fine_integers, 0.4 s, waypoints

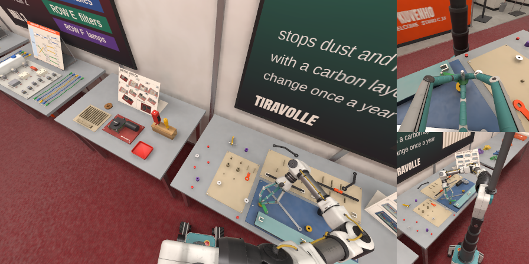R 330 -339 74, -51 56 -65, 86 32 -41, 11, tips 0 -8 198, 8 5 198, -15 10 198. Base. Camera 47 -3 1179, 55 8 -83, 13 -99 -1
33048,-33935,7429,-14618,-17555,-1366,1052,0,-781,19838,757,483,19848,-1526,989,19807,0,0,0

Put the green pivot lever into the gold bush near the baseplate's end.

32698,-34744,6755,-14737,-17507,-1102,49,0,775,19251,-1339,-802,18853,452,-133,19011,1,-5,-2
